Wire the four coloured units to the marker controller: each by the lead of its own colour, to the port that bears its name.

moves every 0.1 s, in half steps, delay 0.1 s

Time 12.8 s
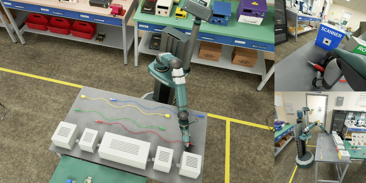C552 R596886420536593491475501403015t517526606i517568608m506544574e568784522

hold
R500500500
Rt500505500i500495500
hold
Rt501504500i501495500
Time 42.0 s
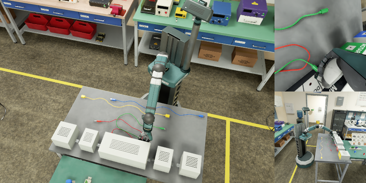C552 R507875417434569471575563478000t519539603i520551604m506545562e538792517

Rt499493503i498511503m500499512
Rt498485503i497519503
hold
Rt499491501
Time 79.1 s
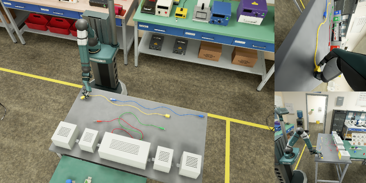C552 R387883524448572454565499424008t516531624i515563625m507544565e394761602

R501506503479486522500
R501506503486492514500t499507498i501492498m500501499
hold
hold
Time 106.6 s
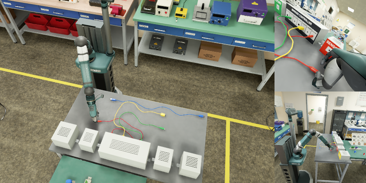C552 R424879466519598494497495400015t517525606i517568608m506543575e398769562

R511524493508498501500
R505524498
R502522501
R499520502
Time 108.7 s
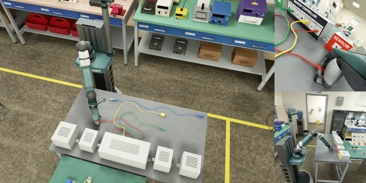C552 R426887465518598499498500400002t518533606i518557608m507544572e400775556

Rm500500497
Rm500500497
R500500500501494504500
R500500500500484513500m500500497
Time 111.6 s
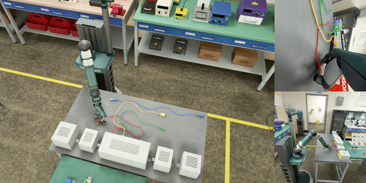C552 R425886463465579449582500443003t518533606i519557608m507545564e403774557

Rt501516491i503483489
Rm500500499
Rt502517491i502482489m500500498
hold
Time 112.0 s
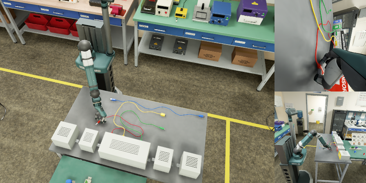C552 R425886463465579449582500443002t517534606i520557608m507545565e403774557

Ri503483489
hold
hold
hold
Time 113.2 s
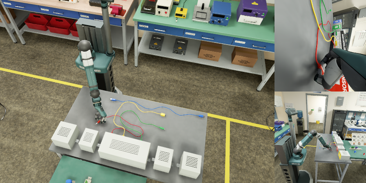C552 R425886463465579449582500443002t517534606i518557608m507545563e403774557

R497464490512492515500
R498468495516488516500
R499478491519486519500
R498482489519484519500
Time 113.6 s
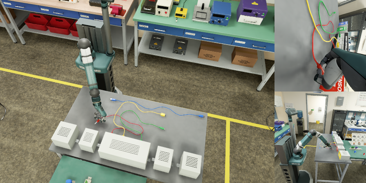C552 R425880461459579455585516450002t517534606i518557608m507545563e403772559

R498488487521484520500
R496492486521484518500
R496496482523482519500
R495498477523482519500
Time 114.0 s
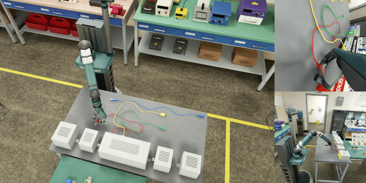C552 R424877459453579462587535465002t517534606i518557608m507545563e403774557

R494500470524482517500
R493502466523482514500
R495504479514488509500
R498502493
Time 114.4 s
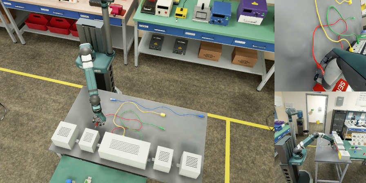C552 R423878453448579468585550484002t517534606i518557608m507545563e405784549

hold
hold
hold
hold
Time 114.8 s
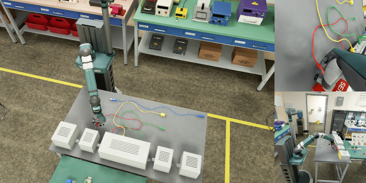C552 R423878452447579468585551485002t517534606i518557608m507545563e405785548

hold
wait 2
R497498490504504499500
R495494479508506501500
R495494473510508501500
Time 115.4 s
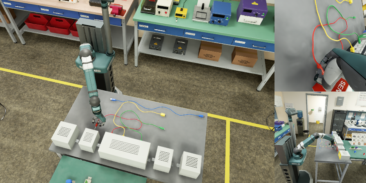C552 R422877451447580471585551484002t517534606i518557608m507545563e405786548

R493494476510508501500
R496496486506504500500
hold
hold
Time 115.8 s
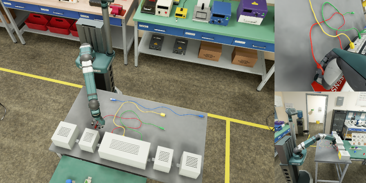C552 R422876447445581478584552484002t517534606i518557608m507545563e405794543

R497500501500500500500
hold
hold
hold
R500498494
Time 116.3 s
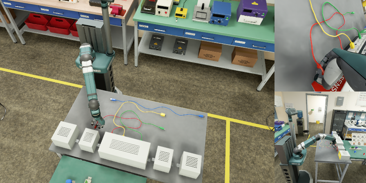C552 R421876447445581478584552484002t517534606i518557608m507545563e405794543

R498498487
R497500484
R496500486500502500500
R498500493
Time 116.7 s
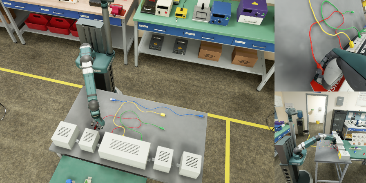C552 R421876445445581478584552484002t518534606i518557608m507545563e405797541

hold
hold
hold
R498500493489490500500
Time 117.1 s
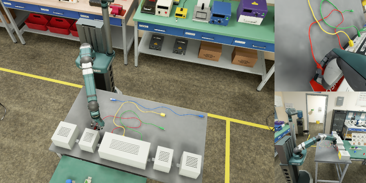C552 R421876444445581479584552483002t518534606i518557608m507545563e405798541

R498500489476480502500
R496498488471478503500
R496496486471478503500
R495498483475482504500
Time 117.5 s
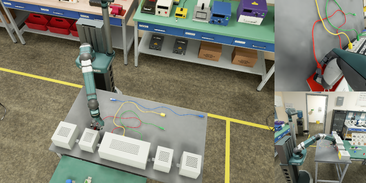C552 R421876442448576462585551486002t519534606i518557608m507545563e404792544

R496498486483486505500
R495496483492490504500
R495496479499494504500
R495496477501494504500
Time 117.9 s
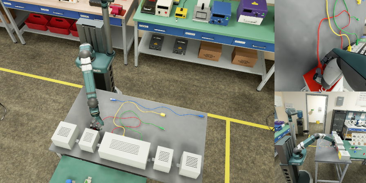C552 R420876440451569448585552489001t520534605i518557608m507545563e403788546

R493496476503496503500
R493496472503496503500
R493498472503496503500
R497496480
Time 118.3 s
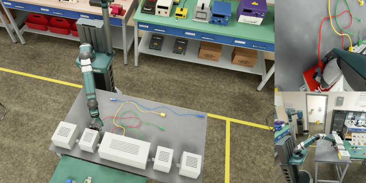C552 R419876438450569447583555494000t522536604i519556607m507545563e403791544

hold
hold
Rt498513493i503487492
R508484494
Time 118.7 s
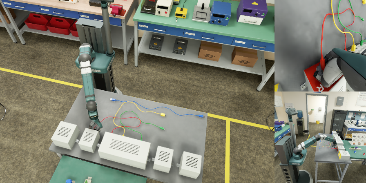C552 R417877436450569448583556495000t522540604i519552606m507545563e403794543

Rt497507496i502493495m500500502
Rt496497500i499506499m500500504
Rt495489502i498514501m500499509
Rt495487502i498515501
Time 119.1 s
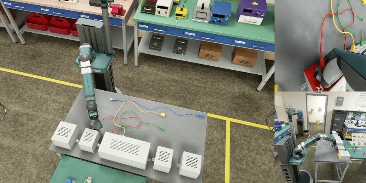C552 R418877435450569447583556495000t522537606i519555607m507544566e403793543

R503494499t495490501i498511500
Rt495493500i499504500m499500503
R497498497t496495500i500500501
R498498495t495496500i500498500
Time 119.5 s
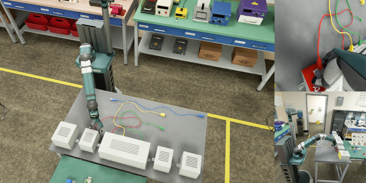C552 R419876435450569447583556495014t519527606i517568607m506543573e403793543

Rm500500501
R499500496
hold
Rt494496501
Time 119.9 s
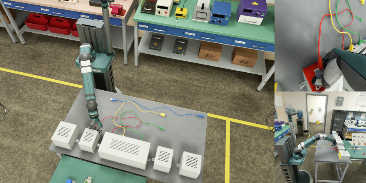C552 R418875436450569447583556494013t519527606i517567608m506543574e403793543

R506500500499506496500
R510500508497512490500t493496501
R514500514497514490500
R516498516497514490500t497498500
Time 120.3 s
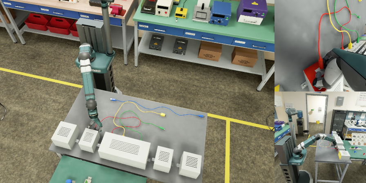C552 R418875437450570449585552487015t514525606i517567608m506543574e402791544

R512498519498514489500t502501500
R510498519497514490500t504503500
R509498512498508493500t504503500
hold
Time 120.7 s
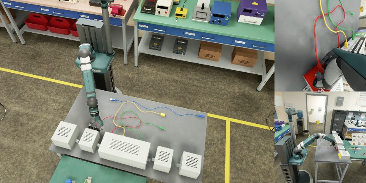C552 R420875440450572452586545478014t515526606i517567608m506543574e403787547

R500500500
hold
Rt501504500i501495500
hold
R498500499i500495500
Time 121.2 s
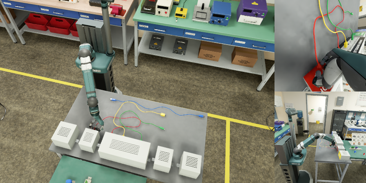C552 R420875440450572452587545478010t517529606i518564608m506543574e403786547

Rt500502500i500495500
Rt500502500i500495500
Rt500503500i501495500
Rt500503500i500497500
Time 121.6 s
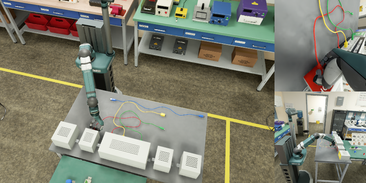C552 R420875440450572452587545478004t518532607i518559608m506543574e403786547

Rt500502499i500497498
Rt501508495i502491494m500500497
Rt502514491i503485490
Rt502516491i503484490m500500497
Rt502517491i503483490m500500497
Rm500500497
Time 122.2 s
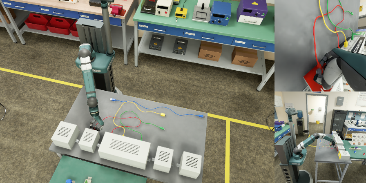C552 R420875440450572452587545478002t518534606i520558608m506543571e403786547

Ri503483489m500500497
R500498500t502513493i503486491m500500497
Rt501509495i502489494m500500497
Rt501507496i502491495m500500497
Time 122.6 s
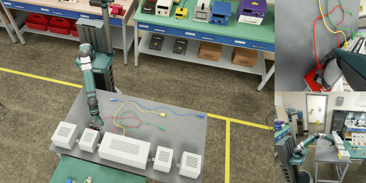C552 R420875440450572452587545478002t517534606i518558608m506543567e403786547

Rm500500497
R498498499m500501498
Rm500501498
hold
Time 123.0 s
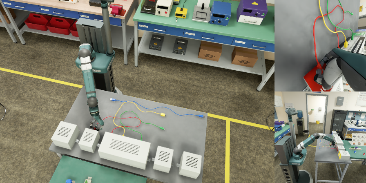C552 R420875440450572452586545478002t518534606i519558608m506544564e403786547

hold
R498498495500498500500
R497498490501496503500
R496498488501496503500t500508496i501490495m500501500
R495498485501496503500t500510495i502489493
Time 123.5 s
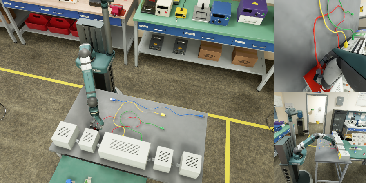C552 R420875440450572452586546479003t519534606i519558608m506544563e403787547

R495498483501496503500t500512494i503487492
R495498483501496503500t500514493i503485491
R496498486t499515492i503484490
Rt499517491i504483489
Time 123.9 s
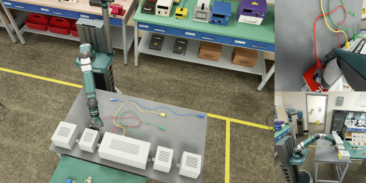C552 R420875438450571451586548482003t520533606i518558608m506545563e403789545

hold
hold
R496498488
R493498485
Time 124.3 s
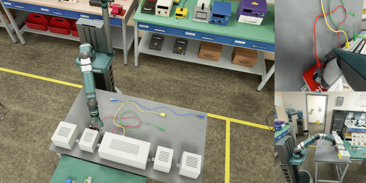C552 R420875438450571451586549483003t521534606i518558608m506545563e403789545

R491500482
R491498482
R493498485500502500500
hold
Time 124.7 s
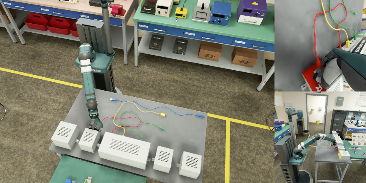C552 R419875436449571451586549482002t521535606i518558608m506545563e403791544

hold
R498496493498506495500
R499496496494512492500
hold
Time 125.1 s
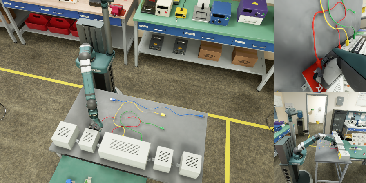C552 R419875436449572452586547479002t521535606i518558608m506545563e403791544

R499496496499504497500
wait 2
Rt500508496i502491495
Rt501500500i500499500
Rt500498500i500502500
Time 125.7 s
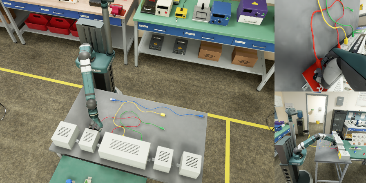C552 R419875436449572453586545477002t520535606i518558608m506545563e402790544

Rt499496500i499504500
Rt498494501i499506499m500499503
Rt498496500i499506499m500499506
Rt498499500i500503500m500500506
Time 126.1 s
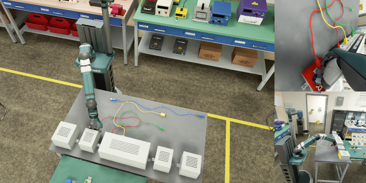C552 R419875435449572453586545476008t520530606i518562608m506545563e402790544

Rm500500504
Ri500499500m500500503
Rm500500504
R500500506498500499500m500500505
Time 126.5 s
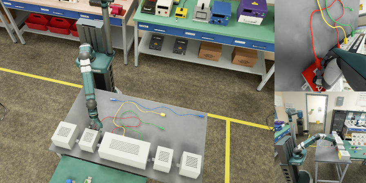C552 R419875435449572453586545476011t518529606i518565608m506544570e402790544

R503500516496498501500
R507500524494496500500m500500502
R507500528494496500500
R505500527496496501500
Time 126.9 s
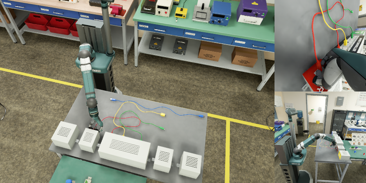C552 R419875438450571450587544476010t518529606i518565608m506544574e402787547

R506500525496496501500
R505500521496498501500
hold
R499500502500500500500
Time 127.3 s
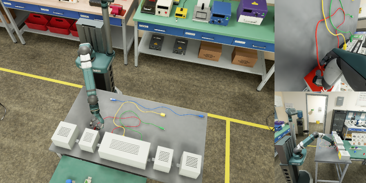C552 R421875443452569446587543477010t518529606i518565608m506544574e403782551

hold
hold
hold
R502498501t500505500i501495500
R504500501
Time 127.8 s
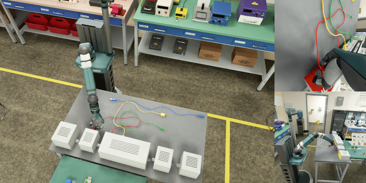C552 R421875444452569446587543477010t518529606i518565608m506544574e403781551

R504500501i501495500
Ri500495500
Rt499496500i500495500
Ri500495500
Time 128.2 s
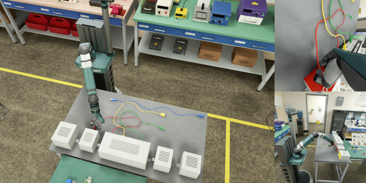C552 R421875444452569446587543477002t518534606i518558608m506544574e403781551

Rt500502499i500497498m500500499
R496500494i501498498m500500498
R494500487t501505499i501498498m500500497
R495500485
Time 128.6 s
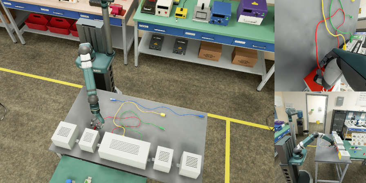C552 R421875444452569446587543477002t518533606i519555606m506544573e403782551

R493500483t500504498i500497500
Rt500505497m500500499
R496500488t500506497m500500498
hold
